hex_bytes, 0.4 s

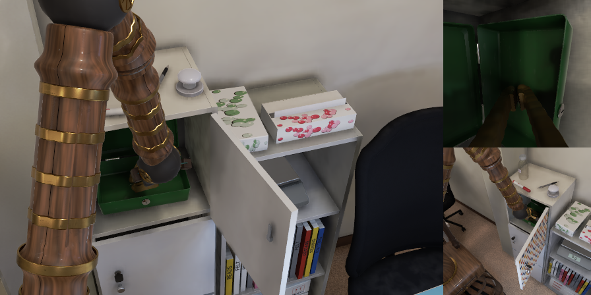R -218 1059 1067, -29 76 58, 33 64 -69, 2. Camera 1841, 1 66 75, 100 -1 0

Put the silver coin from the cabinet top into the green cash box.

8037905CE8727EB756A4A
